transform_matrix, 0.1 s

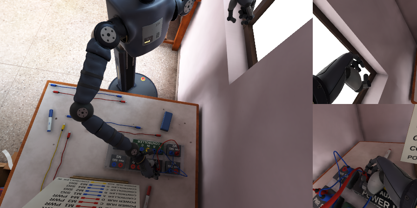R 672 -325 50, 43 60 -68, 82 -58 0, 2, tips 20 35 106, 19 59 108, 6 45 62, -11 44 56, -22 42 51. L 385 213 587, 50 0 -87, -87 0 -50, 12, tips 17 -28 106, 17 -66 108, 6 -43 74, -10 -40 66, -21 -39 60. Base. Camera 552 -450 1044, -19 34 -92, 62 77 16
right matrix: 0.387 0.817 0.427 0.672 0.555 -0.576 0.600 -0.325 0.737 0.004 -0.676 0.050; gripper: 0.002; thumb: 0.020 0.035 0.106; index: 0.019 0.059 0.108; middle: 0.006 0.045 0.062; ring: -0.011 0.044 0.056; little: -0.022 0.042 0.051
left matrix: 0.000 -0.866 0.500 0.385 -1.000 -0.001 -0.001 0.213 0.002 -0.500 -0.866 0.587; gripper: 0.012; thumb: 0.017 -0.028 0.106; index: 0.017 -0.066 0.108; middle: 0.006 -0.043 0.074; ring: -0.010 -0.040 0.066; little: -0.021 -0.039 0.060
base: 0.000 0.000 0.000

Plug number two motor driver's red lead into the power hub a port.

right matrix: 0.391 0.818 0.422 0.670 0.555 -0.575 0.601 -0.325 0.734 -0.001 -0.679 0.046; gripper: 0.006; thumb: 0.019 0.032 0.106; index: 0.018 0.062 0.108; ring: -0.011 0.044 0.055; little: -0.021 0.041 0.051
left matrix: 0.000 -0.866 0.500 0.386 -1.000 -0.001 -0.001 0.212 0.001 -0.500 -0.866 0.587; ring: -0.010 -0.040 0.067
